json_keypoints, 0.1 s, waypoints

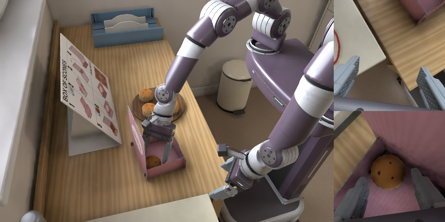R 563 43 46, 31 40 -86, 77 -63 -1, 69. L 413 234 119, 34 -31 -89, -68 -73 0, 94. Base. Camera 683 579 803, -21 -68 -70, -96 28 1
{"right": {"points": [525.7, -4.7, 149.3, 528.7, 70.9, 46.1, 597.7, 14.6, 45.3]}, "left": {"points": [373.0, 271.7, 226.0, 374.6, 192.3, 119.5, 452.1, 275.9, 119.3]}, "base": [0.0, 0.0, 0.000]}

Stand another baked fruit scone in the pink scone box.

{"right": {"points": [513.5, -11.2, 189.5, 515.2, 65.2, 86.2, 586.3, 6.9, 85.2]}, "left": {"points": [373.0, 270.8, 226.5, 374.1, 192.1, 119.5, 452.2, 275.1, 119.9]}, "base": [-0.1, 0.0, 0.000]}
